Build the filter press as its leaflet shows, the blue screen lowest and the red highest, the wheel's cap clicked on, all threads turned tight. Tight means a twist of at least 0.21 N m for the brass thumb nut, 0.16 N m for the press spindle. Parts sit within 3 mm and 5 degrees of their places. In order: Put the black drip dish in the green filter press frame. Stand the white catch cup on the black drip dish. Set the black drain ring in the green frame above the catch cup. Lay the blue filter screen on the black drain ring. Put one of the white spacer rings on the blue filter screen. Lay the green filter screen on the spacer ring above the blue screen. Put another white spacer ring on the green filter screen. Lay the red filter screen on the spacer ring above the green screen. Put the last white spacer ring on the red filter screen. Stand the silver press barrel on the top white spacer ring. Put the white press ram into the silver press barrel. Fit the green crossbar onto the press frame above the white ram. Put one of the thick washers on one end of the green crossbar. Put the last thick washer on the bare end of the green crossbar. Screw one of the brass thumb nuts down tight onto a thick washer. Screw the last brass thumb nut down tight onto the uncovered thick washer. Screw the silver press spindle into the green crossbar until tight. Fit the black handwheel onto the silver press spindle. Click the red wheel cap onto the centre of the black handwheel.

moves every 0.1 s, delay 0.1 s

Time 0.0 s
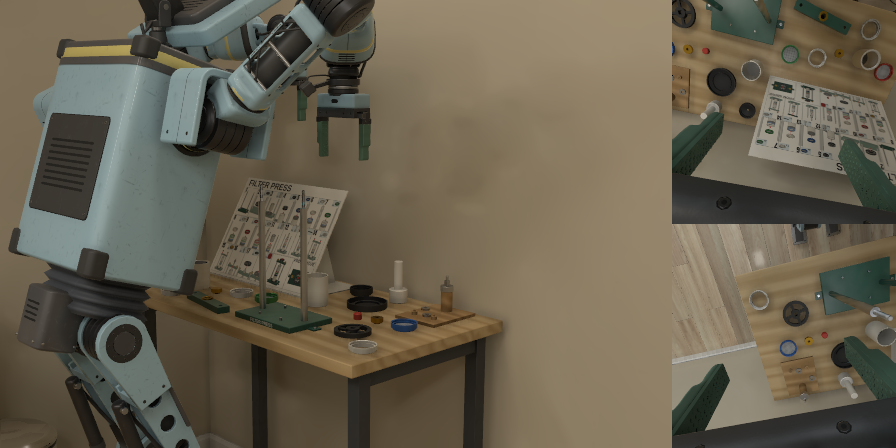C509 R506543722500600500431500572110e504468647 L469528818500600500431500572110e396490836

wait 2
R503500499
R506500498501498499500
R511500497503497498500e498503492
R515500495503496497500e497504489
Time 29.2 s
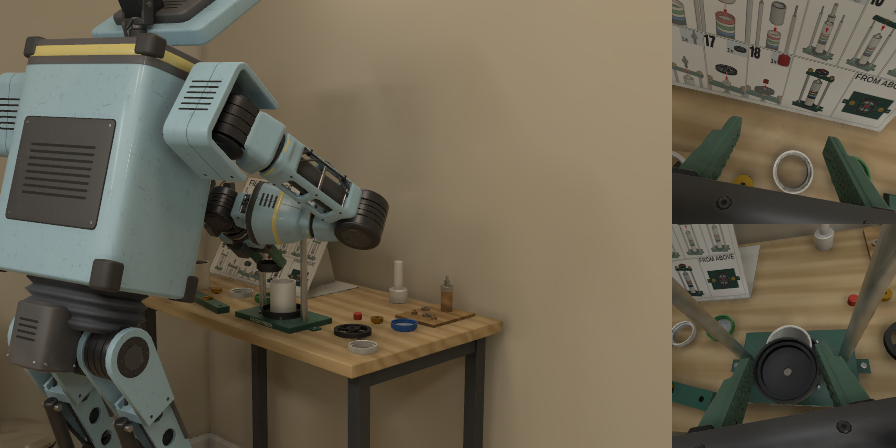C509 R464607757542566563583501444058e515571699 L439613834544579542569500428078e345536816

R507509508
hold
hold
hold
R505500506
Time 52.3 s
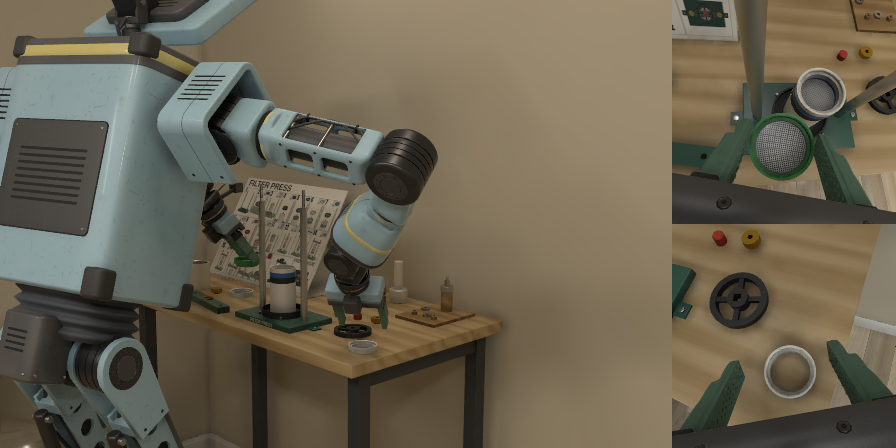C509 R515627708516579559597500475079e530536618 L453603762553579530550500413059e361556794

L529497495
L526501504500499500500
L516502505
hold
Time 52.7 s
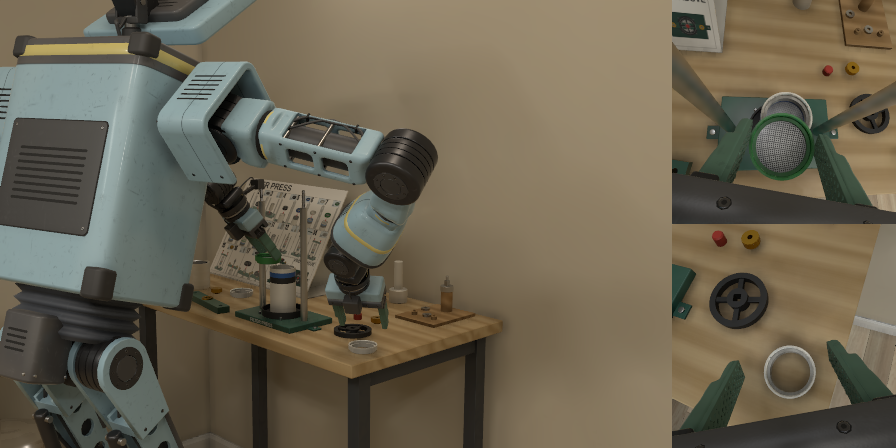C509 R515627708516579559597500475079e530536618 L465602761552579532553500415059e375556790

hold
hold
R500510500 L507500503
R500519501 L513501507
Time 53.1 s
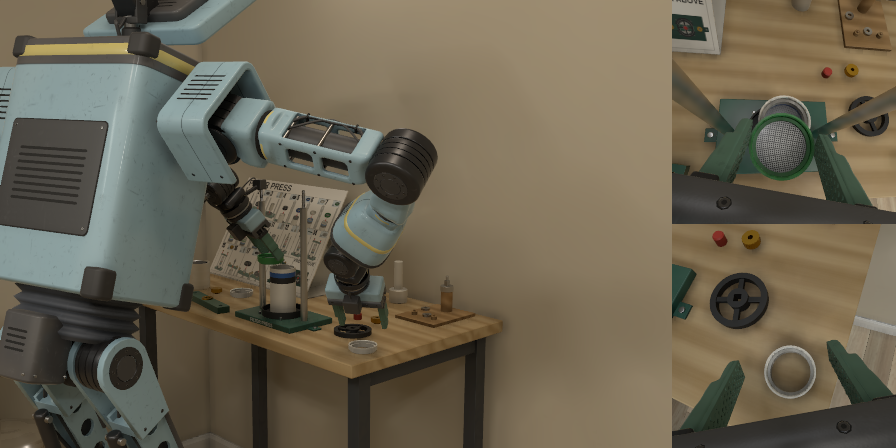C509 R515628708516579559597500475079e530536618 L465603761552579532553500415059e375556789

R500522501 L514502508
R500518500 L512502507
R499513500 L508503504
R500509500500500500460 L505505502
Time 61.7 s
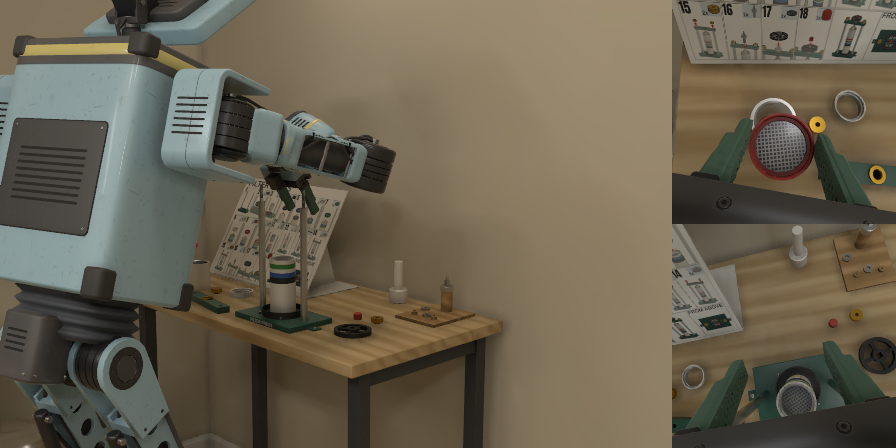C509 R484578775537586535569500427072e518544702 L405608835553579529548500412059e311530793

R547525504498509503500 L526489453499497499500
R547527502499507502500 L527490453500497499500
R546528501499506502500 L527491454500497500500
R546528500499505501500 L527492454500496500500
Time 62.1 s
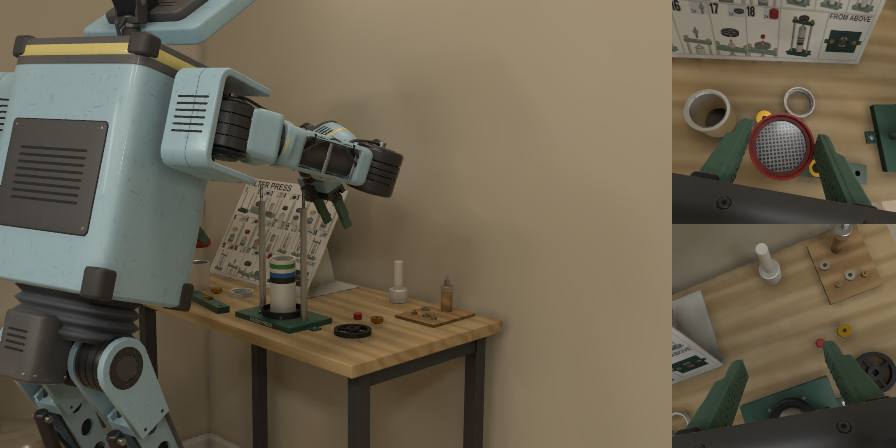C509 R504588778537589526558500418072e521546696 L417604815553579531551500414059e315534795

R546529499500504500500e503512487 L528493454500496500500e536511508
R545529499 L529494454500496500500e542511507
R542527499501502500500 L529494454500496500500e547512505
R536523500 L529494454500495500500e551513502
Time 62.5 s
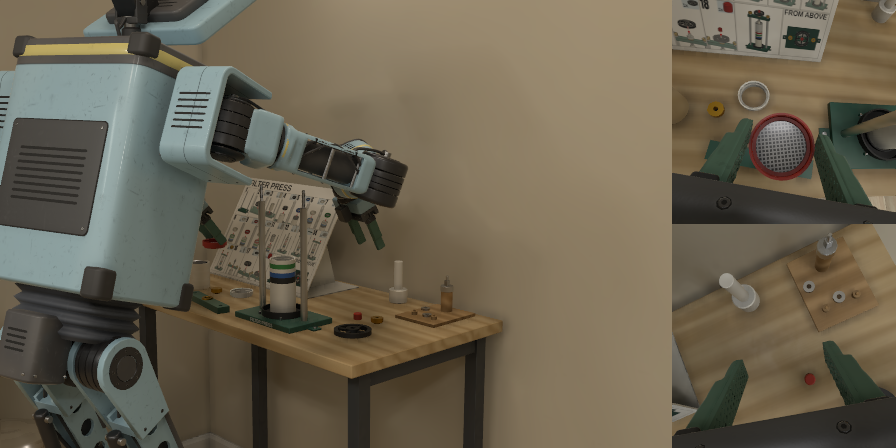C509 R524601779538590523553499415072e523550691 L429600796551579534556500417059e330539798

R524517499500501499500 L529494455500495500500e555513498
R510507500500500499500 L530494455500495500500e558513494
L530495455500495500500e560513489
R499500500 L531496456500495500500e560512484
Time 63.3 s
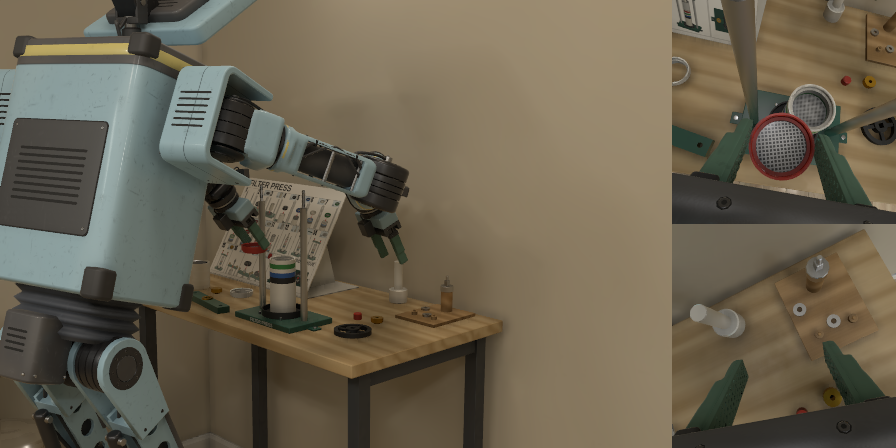C509 R535608779539590522552499414072e523552690 L458596761545579542568500426059e378549792

L519504503
hold
L501500501
hold
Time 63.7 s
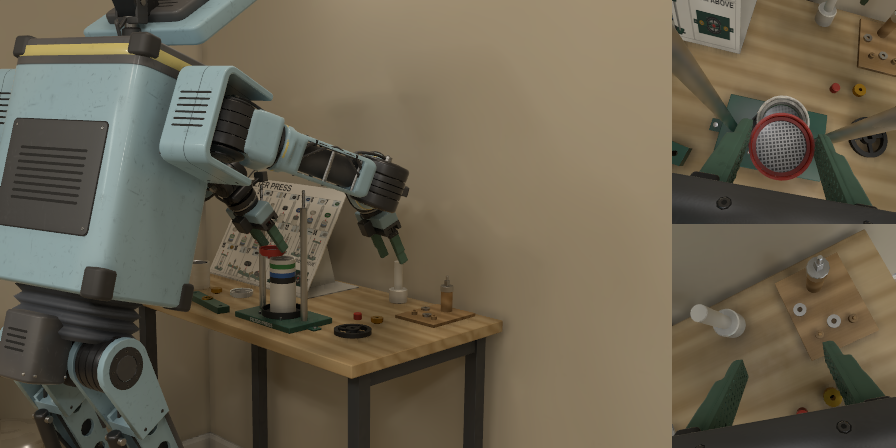C509 R535608779539589523552499414072e523552690 L466598760544579542569500428058e385550788

hold
L506501505
L511501510
L512501510
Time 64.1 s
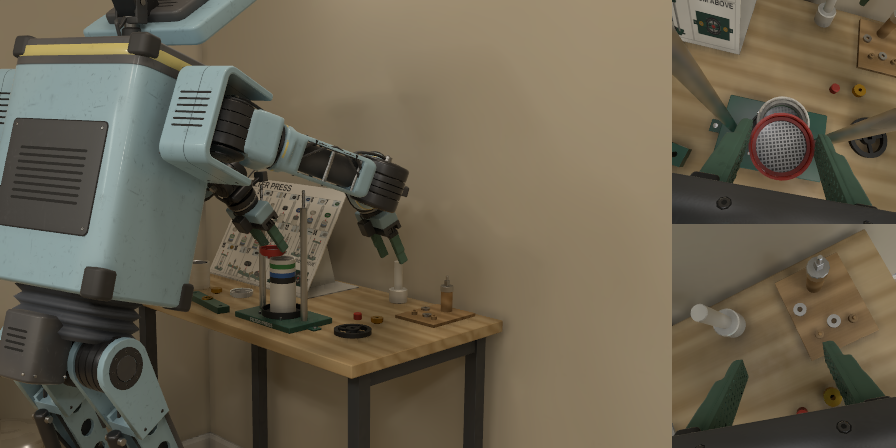C509 R535608779539589523552499414072e523552690 L467598761544579543569500428058e385550788

L510502509
L507504506
L503506503
L501506501
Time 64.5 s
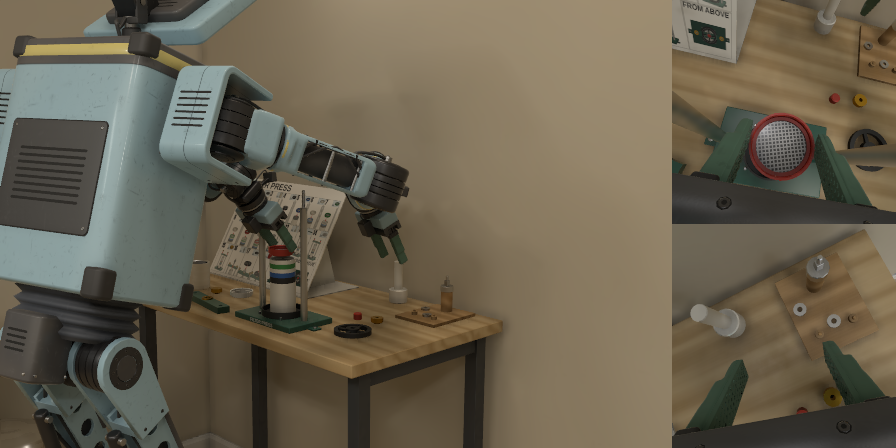C509 R535608779539589523552499414072e523552690 L471599765544579542569500428058e385550788

L501505501
L501506500
L500507500
hold
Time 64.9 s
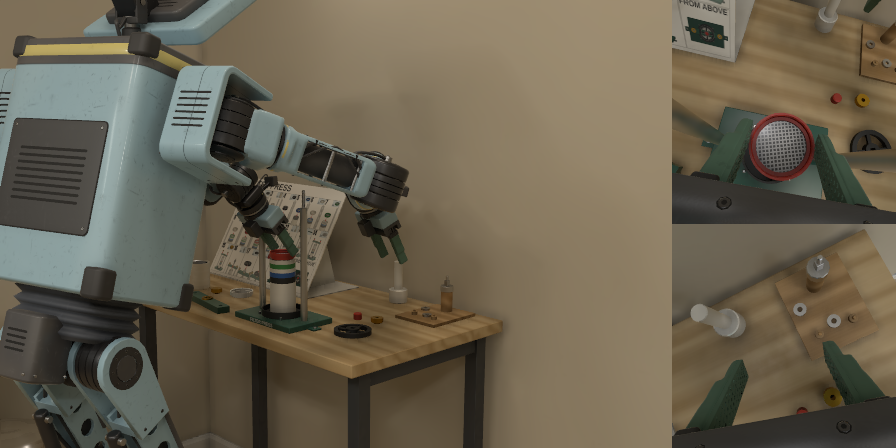C509 R535608779539589523552499414072e523552690 L472601766544579542569500428058e385551787

hold
L500501500500500500513
hold
hold
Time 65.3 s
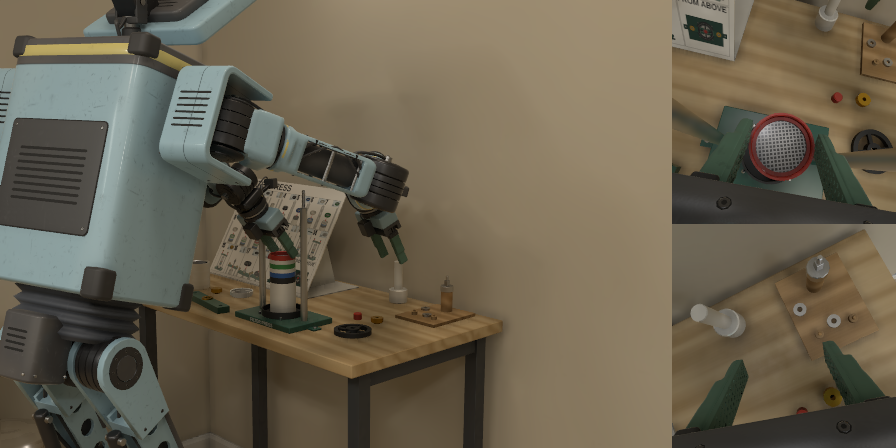C509 R535608779539589523552499414072e523552690 L472602766545579542569500428059e385551787

L500500500
hold
L495494497
L487485493
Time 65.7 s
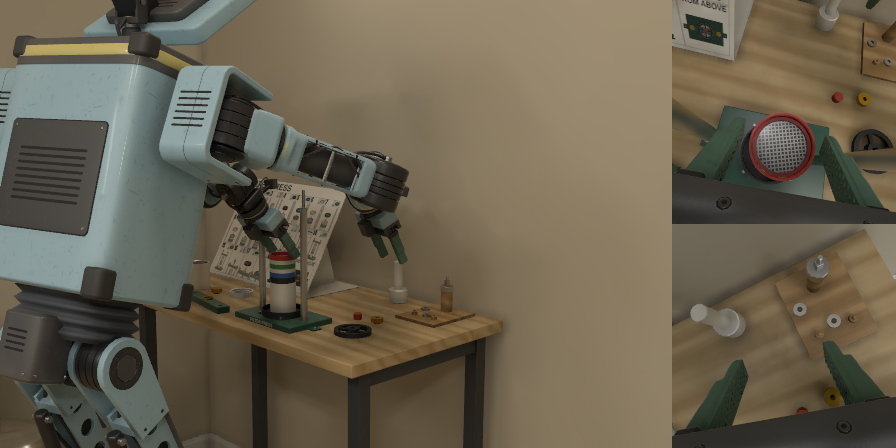C509 R535608779539589523552499414072e523552690 L472602766545579542569500428072e385552787

L478483494500499500500
L472490499e484494511
L467500509500500500500e472496515
L463507521500502500504e459498519
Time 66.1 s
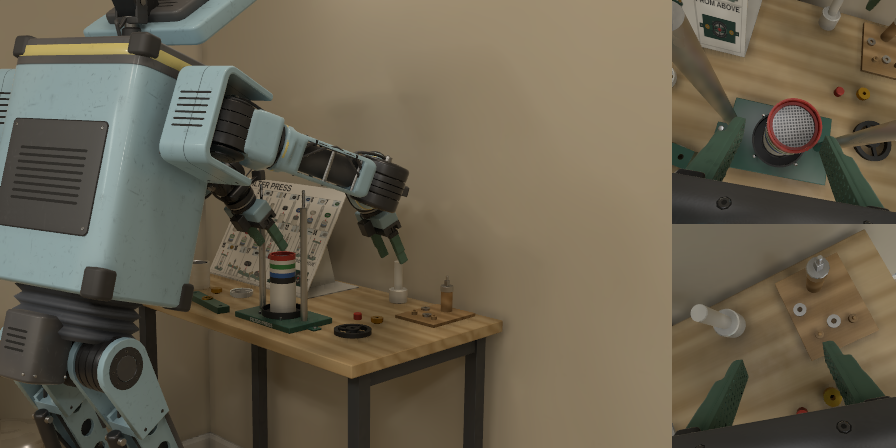C509 R535608779539589523552499414072e523552690 L463597763544579543569500428072e381550790

L463512531499504500500e449497519
L467515539500505501505e445495517
L475515545500505500500e448493512
L481518548500504500500e455494508
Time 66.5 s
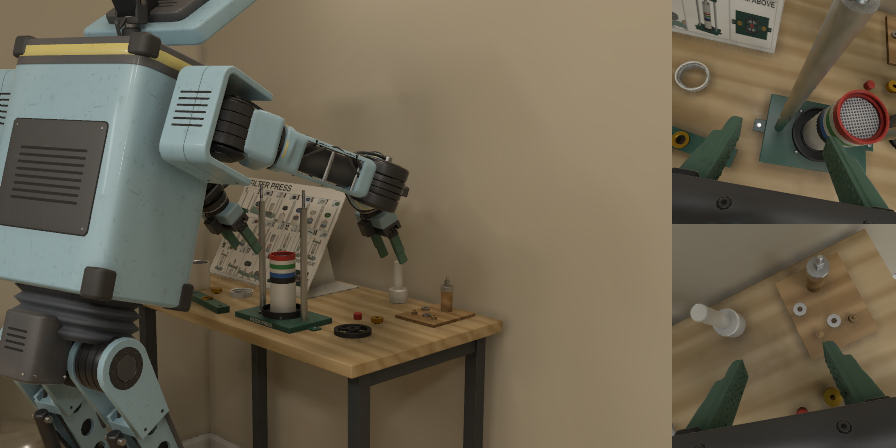C509 R534608779539589523552499414072e523552690 L447601775546579540566500425077e360548797

L487518550500502500500e464494505
L492518550500502500500e473495502
L496520551500503500500e481496501
L499521551500504500503e489497500
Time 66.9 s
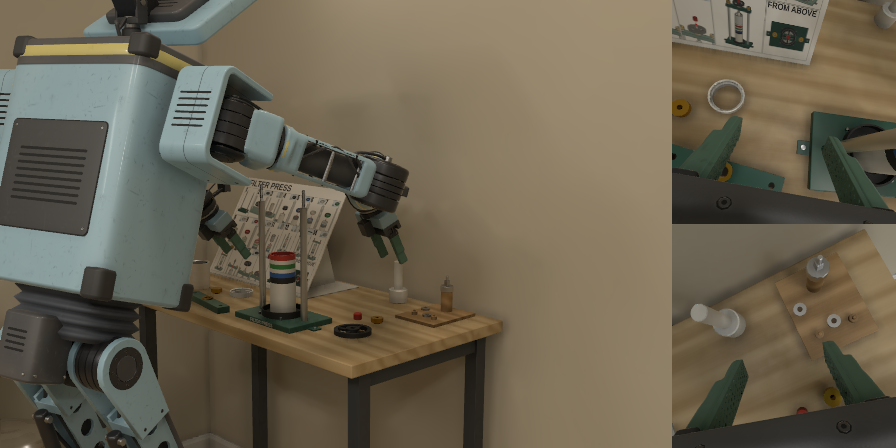C509 R535608779539589523552499414072e523552690 L441609796548579538562500422077e344545799

L502523549500504500500e497499500
L505525546500505500500e504501500
L504528535500504500500e509506499
L503526522500502500500
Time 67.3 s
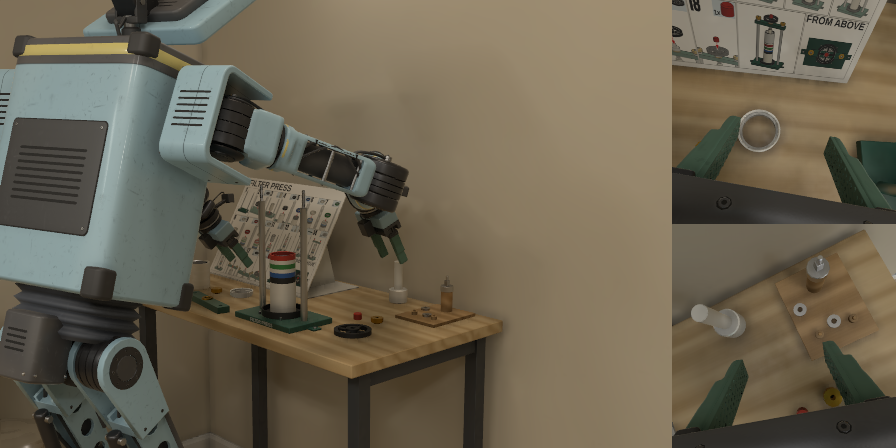C509 R535608779539589522552499414072e523552690 L440619817550579535557500418080e342545799

L502520510500501500500
L501510503
hold
hold
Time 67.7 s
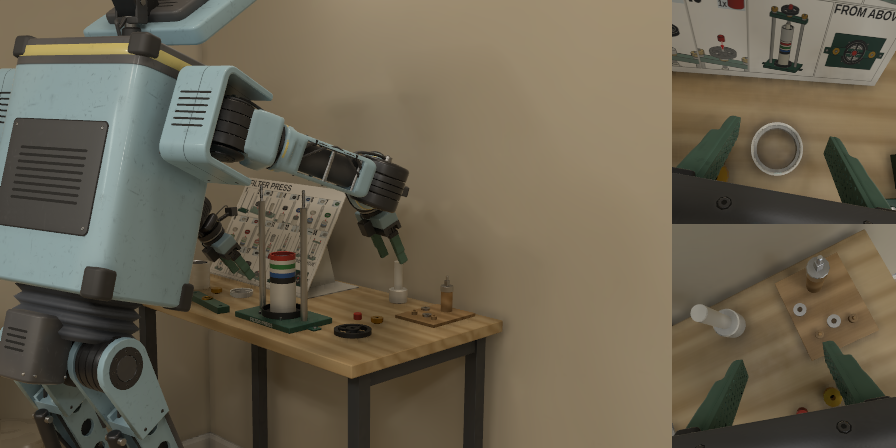C509 R535608779539589523552499414072e523552690 L441627823551579533555500417080e345548798

L500502499
L500509500
L500518500
L500521499
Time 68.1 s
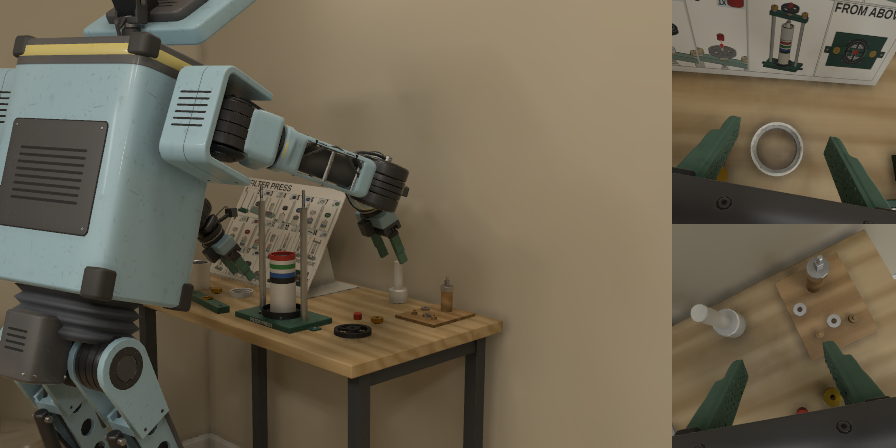C509 R535608779539589523552499414072e523552690 L441629823551579534555500417080e345549798

L500518500
L500513500
L499509500
L500504500
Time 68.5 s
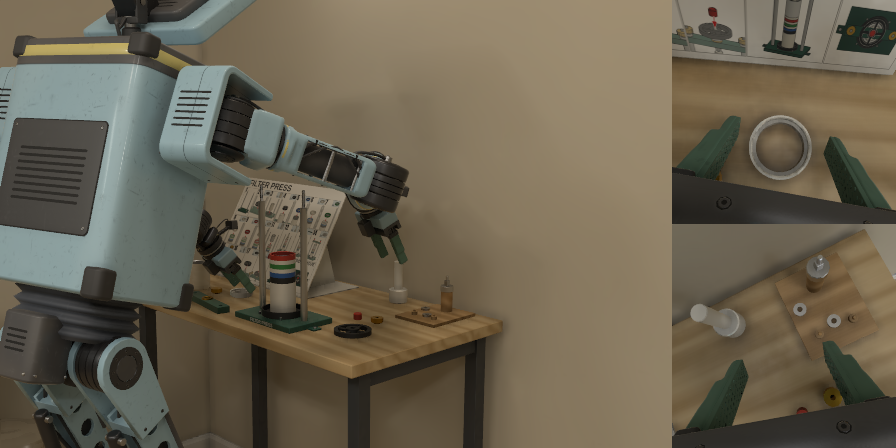C509 R535608779539589523552499414072e523552690 L441637823551579534555500417080e347554796

L500501500
hold
L500500500500501500460
L500500500500501500460
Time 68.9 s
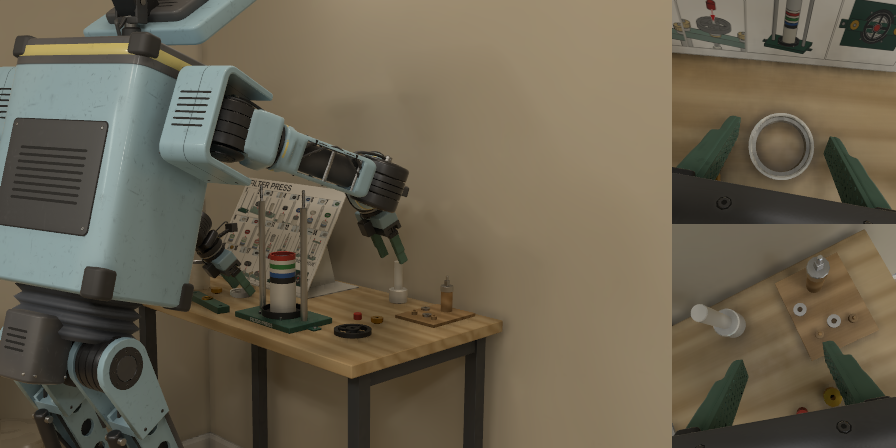C509 R535608779539589523552499414072e523552690 L441638823551579534555500417080e347555796

L500500500500500500460
L500500500500500500460
L500498500500500500490
L500487497500500500490e498490504
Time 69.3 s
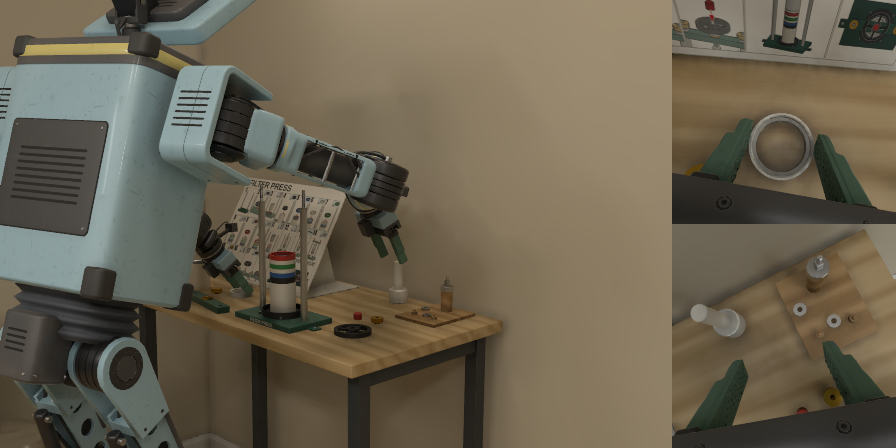C509 R535608779539589523552499414072e523552690 L441638823551579533555500416058e347555796

L500475493500500500490e494485506
L499470482e490486505
L499472470e490491503
L499475461500499500500e493496501
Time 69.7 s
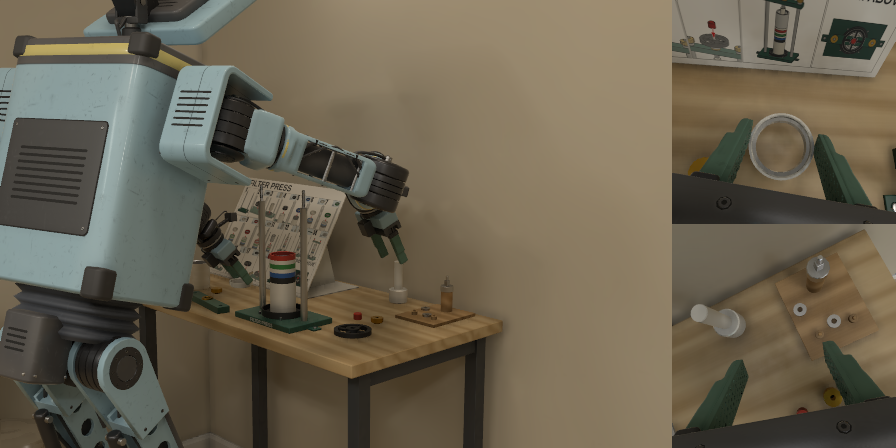C509 R535608779539589523552499414072e523552690 L441629819551579533555500416058e344550797

L499477456e497499500
L500478453500498500500e502501500
L501478453500496500500e508503500
L503477454500496500500e514504499
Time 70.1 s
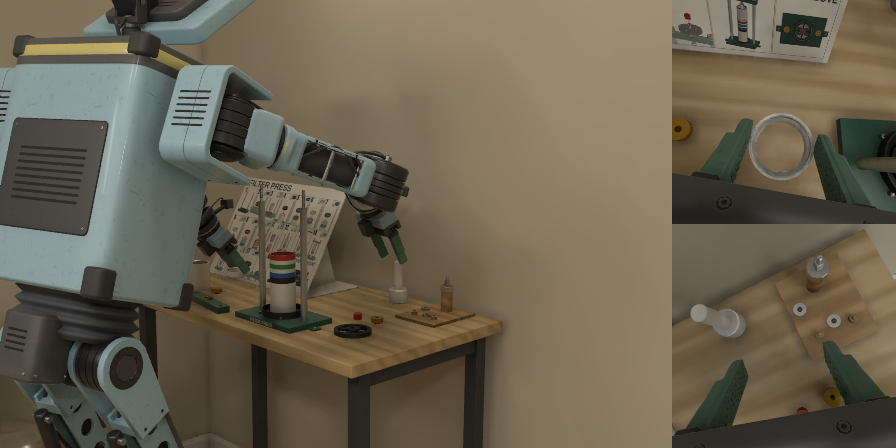C509 R535608779539589523552499414072e523552690 L441618801551579534556500417058e342549798

L504476455500496500500e520503498
L507476456500496500500
R500501500 L510476457500496500500
L514475458500496501500
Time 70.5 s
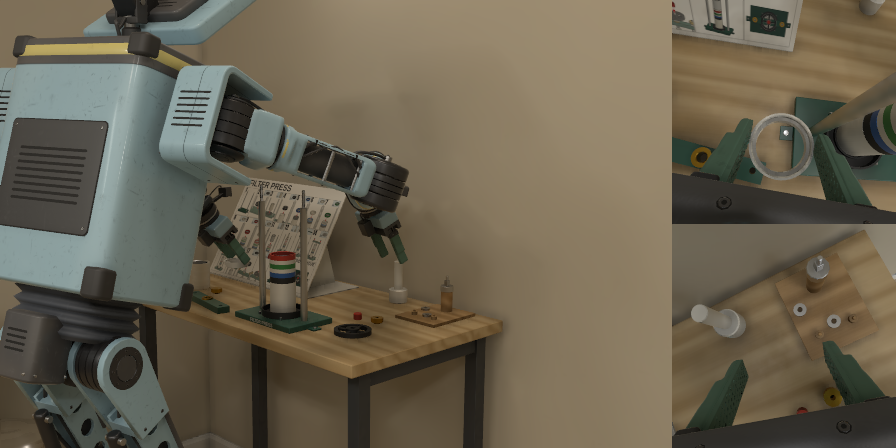C509 R535608779539589523552499414072e523552690 L444608781549579538561500421058e351550797

L517476458500496501500e546500490
L522478461500496500500e549499487
L525481466500496500500e547500484
L526487477500497500500e539500484
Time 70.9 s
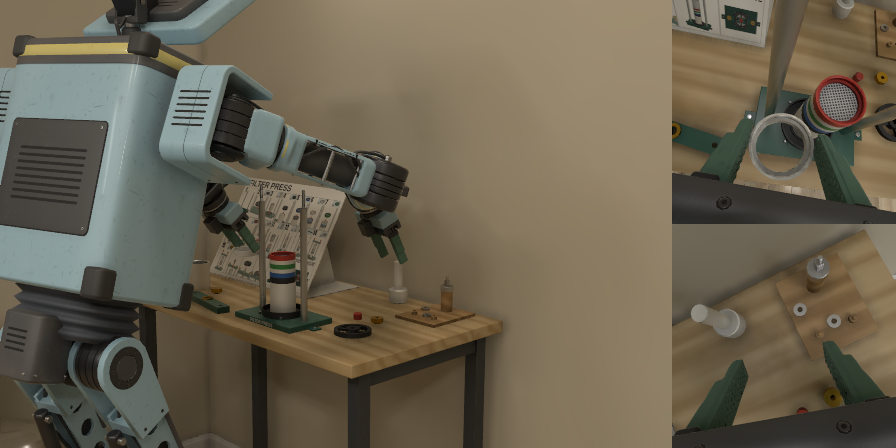C509 R535608779539589523552499414072e523552690 L452598764546579541566500425058e369551794

L526492488500498500500
L524499500
L521502508
L513503508
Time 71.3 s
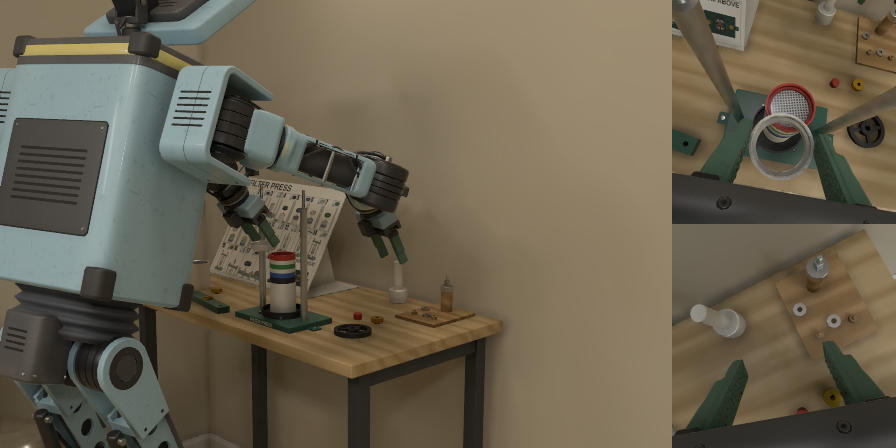C509 R535608779539589523552499414072e523552690 L463594759544579542569500427058e383551788

L505501503500499499500
hold
L499500499500500500500
L500500500
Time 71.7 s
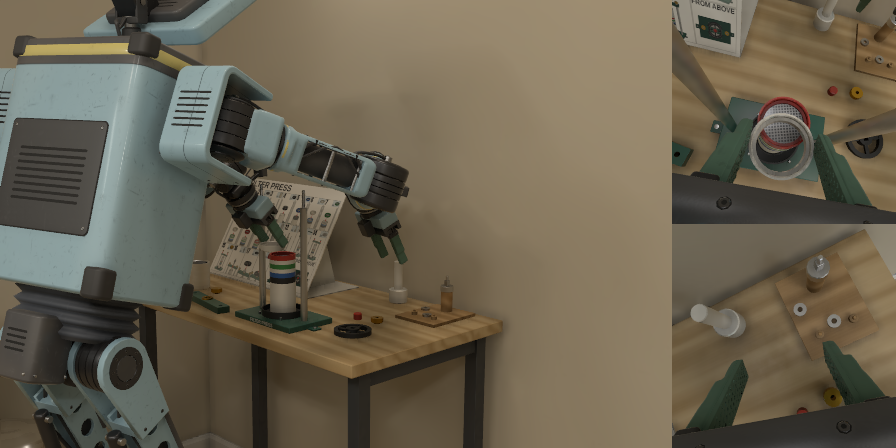C509 R535608779539589523552499414072e523552690 L466595761545579543569500428058e384551788

L505501505
L511501509
L512501510
L510502509
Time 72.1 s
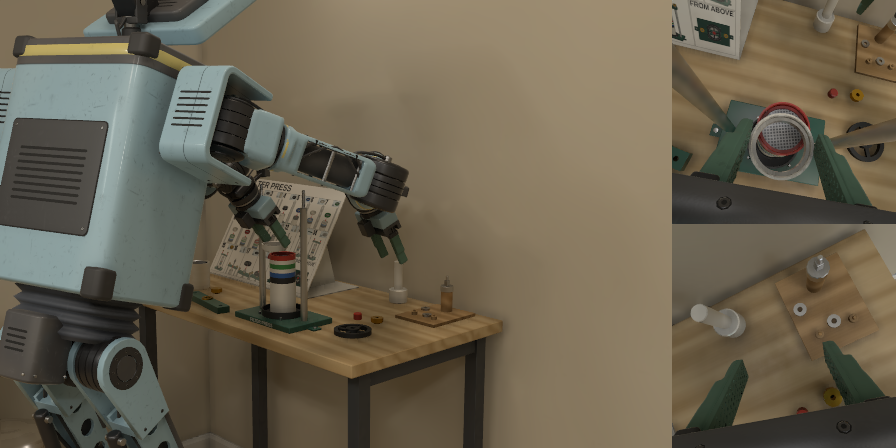C509 R535608779539589523552499414072e523552690 L468595763544579542569500428058e384551788

L507504506
L504505503
L502505501
L501505501
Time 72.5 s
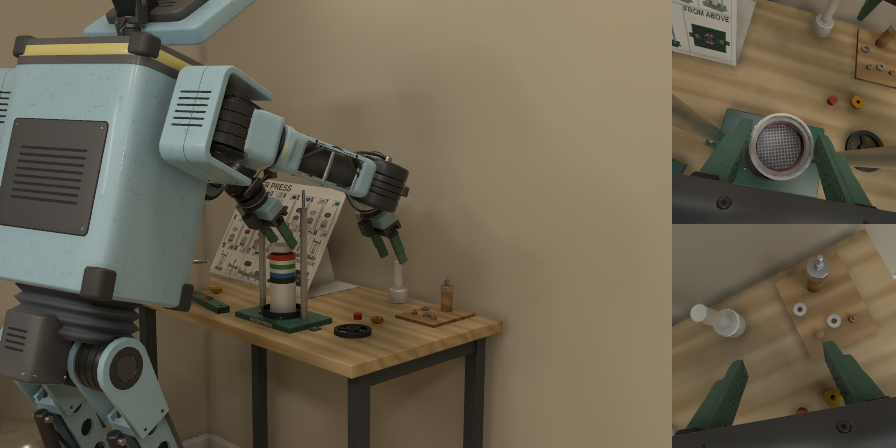C509 R535608779539589523552499414072e523552690 L471597765544579542569500428058e385551787

L500506500
L499507500
L500505500
hold
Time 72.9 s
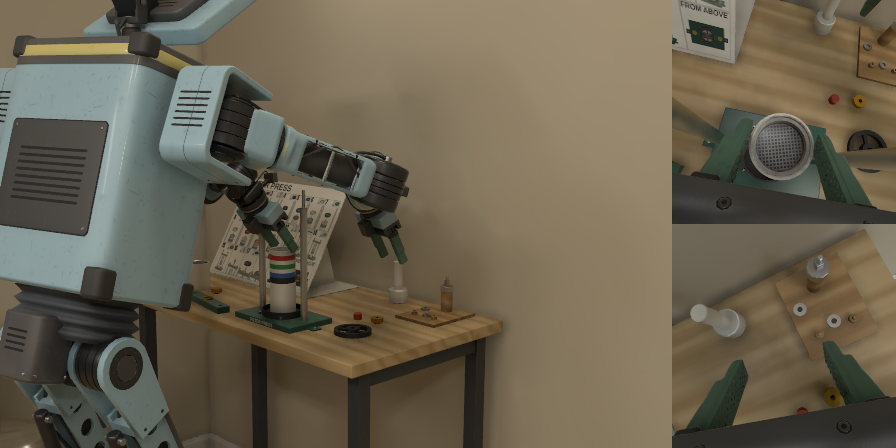C509 R535608779539589523552499414072e523552690 L471599766545579542569500428058e385552787

hold
L500501500500500500513
hold
L500500500
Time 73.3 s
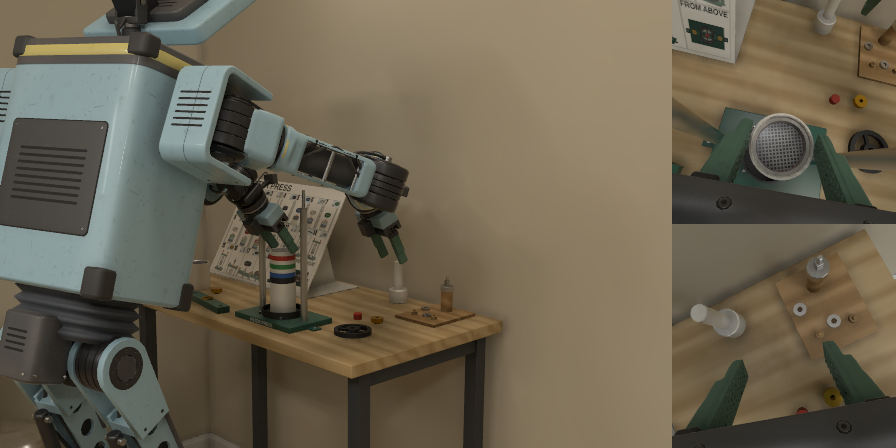C509 R535608779539589523552499414072e523552690 L472600766545579542569500428064e385553787

hold
L498498500
L491490496500499500500
L483483493500498500500
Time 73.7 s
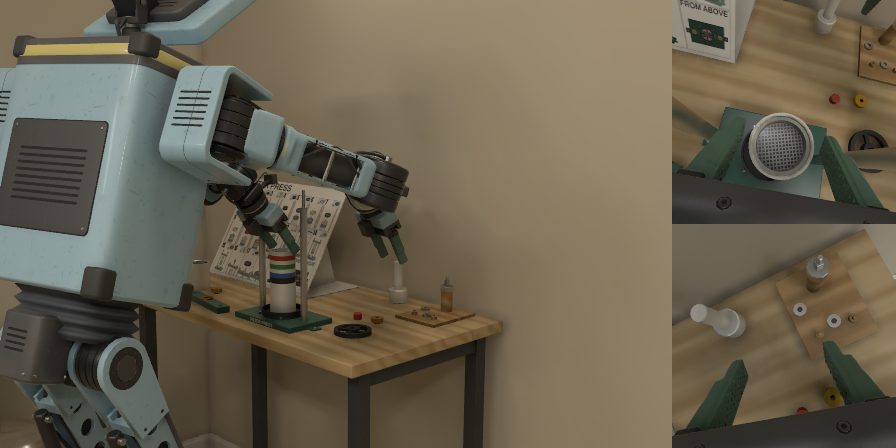C509 R535608779539589523552499414072e523552690 L471599765545579542569500428071e384553787

L475486496500497500500e490493508
L468494503500495500500
L463502516500493500500
L460508528500493501503
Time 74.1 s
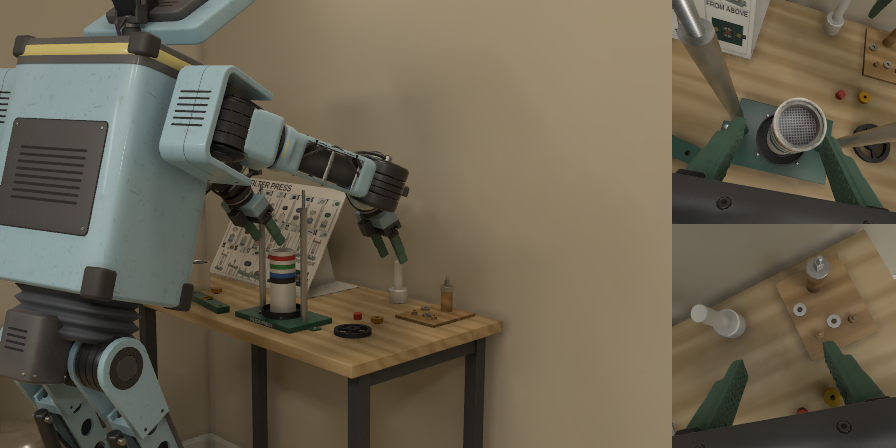C509 R535608779539589523552499414072e523552690 L461594764543579545572500431071e380550790

L462510538500495501500
L465509542500497500503e449494517
L468509545500498500500e448491514
L471509547e449490510
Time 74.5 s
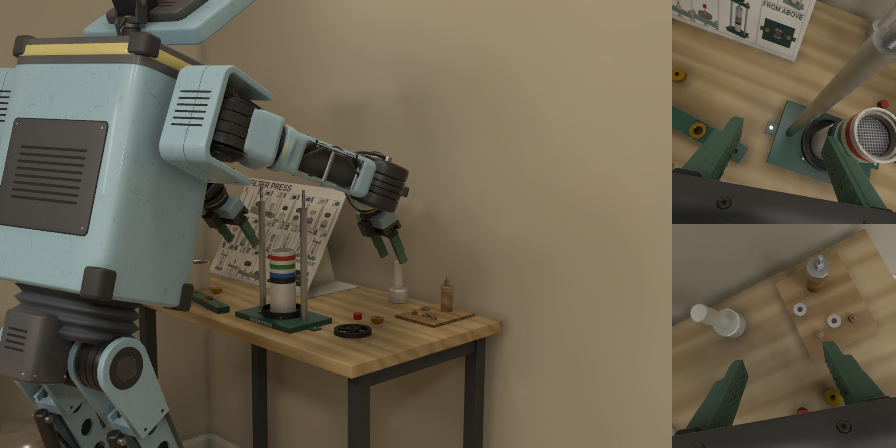C509 R535608779539589523552499414072e523552690 L444598778539579547577500437075e360551796

L474510549e451490506
L476510549500501500503e454490503
L477510550500502500500e458490500
L478511550500503500500e462490499
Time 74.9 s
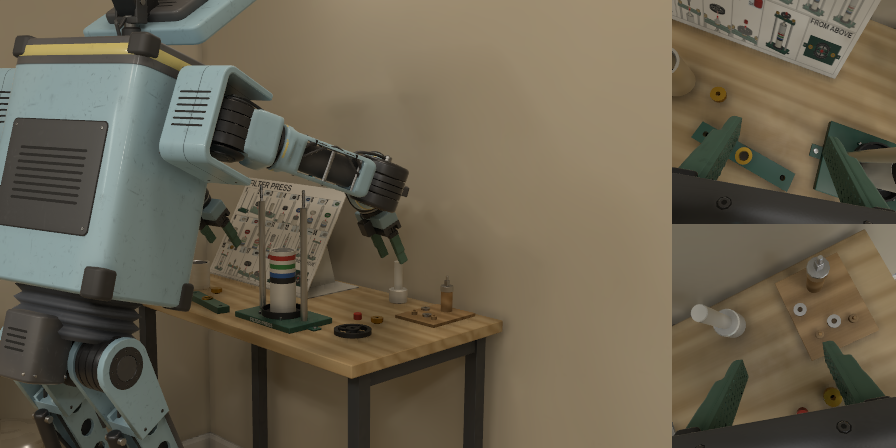C509 R535608779539589523552499414072e523552690 L432602798539579548578500437078e339546798

L478511550500504500500e467490497
L478510550500504500500e472491497
L479508550500504500500e477491497
L479511549500504500500e483493497
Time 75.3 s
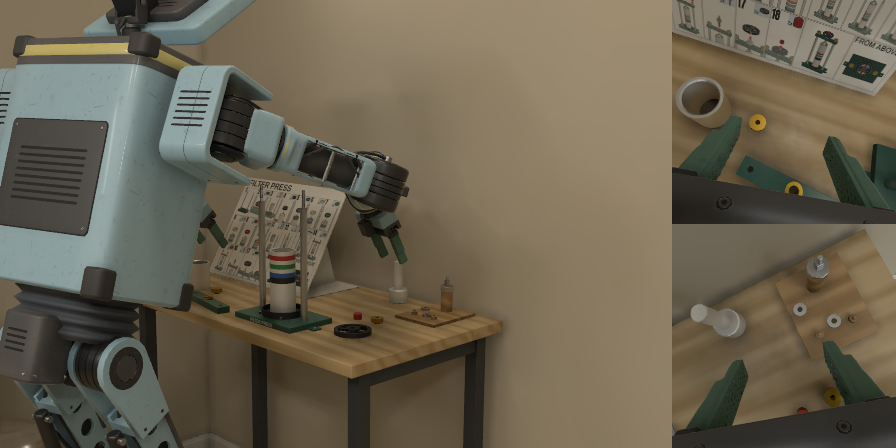C509 R535608779539589523552499414072e523552690 L421606819541579545574500433078e325542797

L480512548500504500500e488494497
L481516544500504500500e494497498
L487519532e500502500
L492520519500501500500
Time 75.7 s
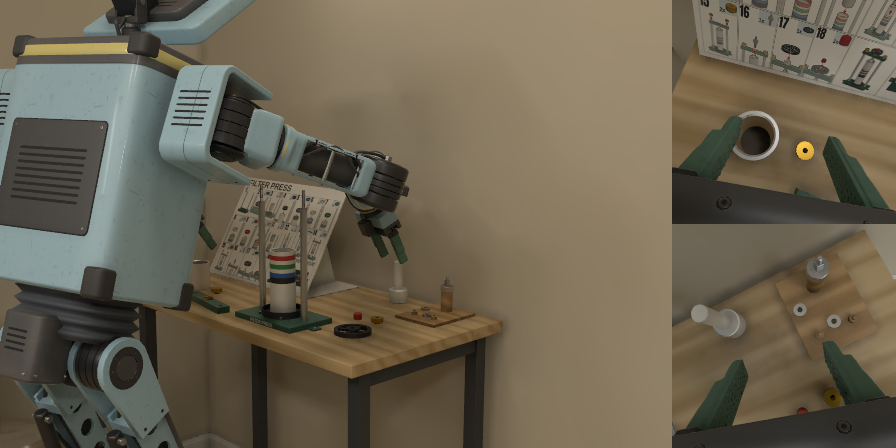C509 R535608779539589523552499414072e523552690 L412612839544579542570500428078e320540795

L497513508
hold
L500500500
hold
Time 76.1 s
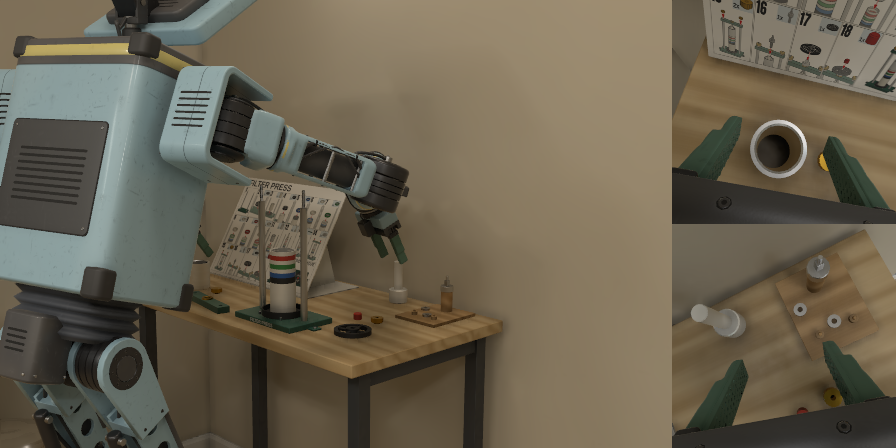C509 R535608779539589523552499414072e523552690 L409617844544579542569500428078e321541795

hold
hold
L500510499
L500520499
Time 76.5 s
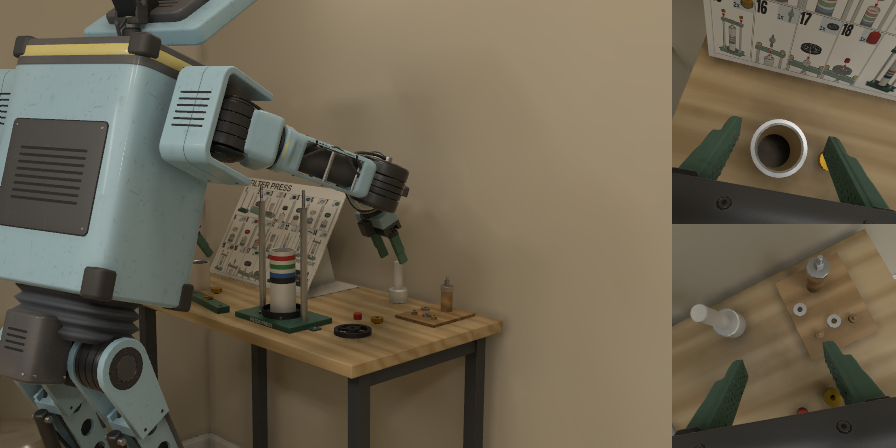C509 R535608779539589523552499414072e523552690 L409618844544579542569500428078e321541795

L500524500
L500520501
L500515500
L500509500
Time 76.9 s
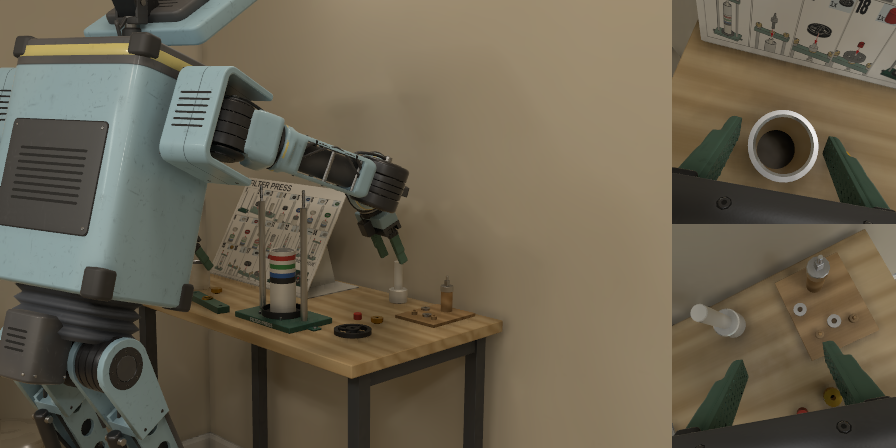C509 R535608779539589523552499414072e523552690 L409627844544579542569500428078e323546795

L500504500
L500502500
hold
L500500500500500500460
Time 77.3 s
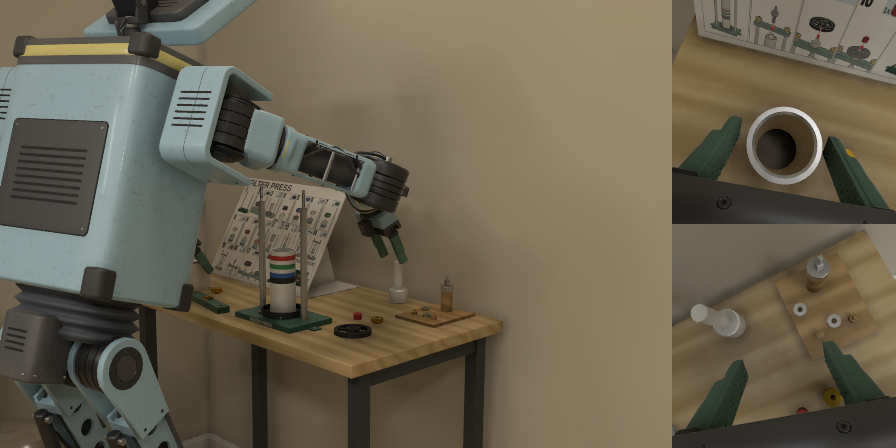C509 R535608779539589523552499414072e523552690 L409629844544579542569500428078e324548795

L500499500500500500460
L500500500500500500460
L500500500500500500490
L500498500500500500490
L501488497500500500490
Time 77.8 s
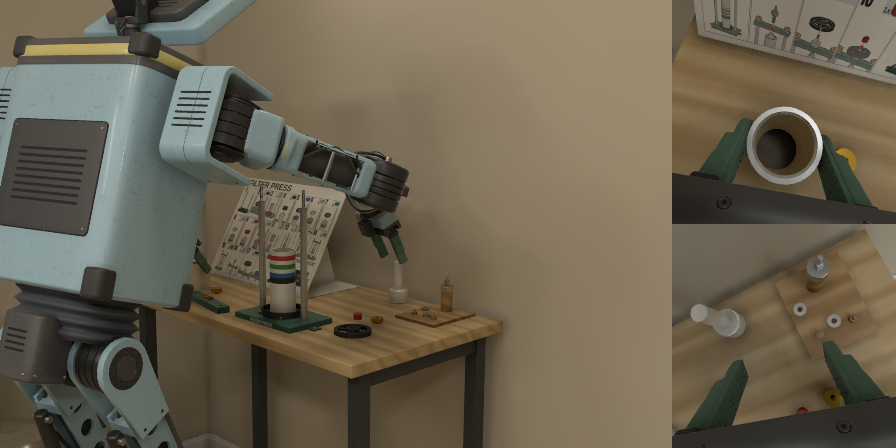C509 R535608779539589523552499414072e523552690 L409629844544579542569500428059e324548795

L504476492e494487502
L509470481e494486502
L514471469e496491501
L518476461e500497501
